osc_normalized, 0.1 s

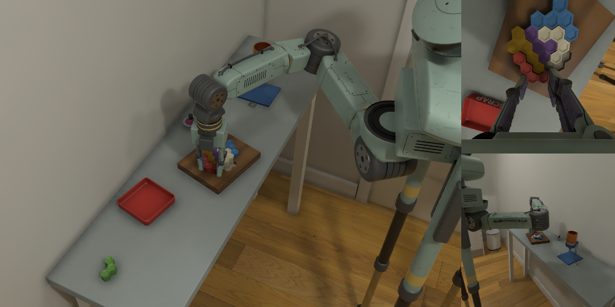R 644 -46 50, 0 0 -100, -100 1 0, 38. Base. Camera 410 905 1091, 13 -69 -71, -98 -19 0

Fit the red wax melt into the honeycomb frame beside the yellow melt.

[0.002, -0.006, -0.008, 0.000, 0.000, 0.000, 0.48, 0.000, 0.000, 0.000]
